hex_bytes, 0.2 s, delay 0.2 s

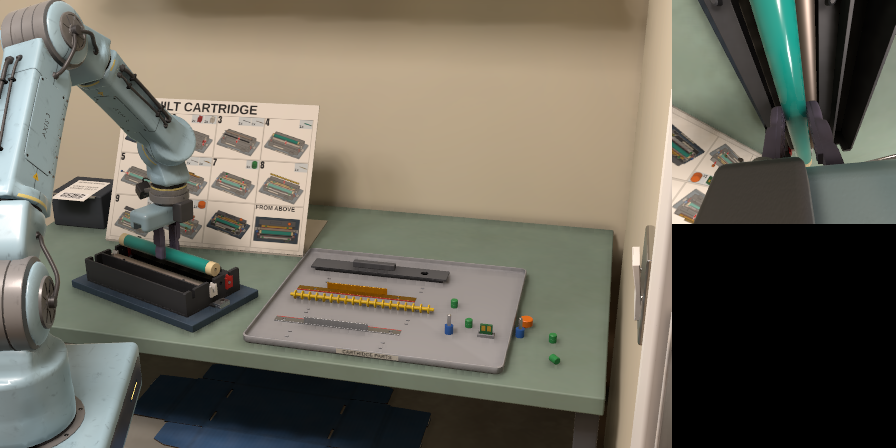R -307 668 1569, -3 100 -3, -59 -4 -80, 23. Base. Camera 1529, -1 37 93, 100 2 0

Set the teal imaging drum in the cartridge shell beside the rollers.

808806833800800800C42800800800
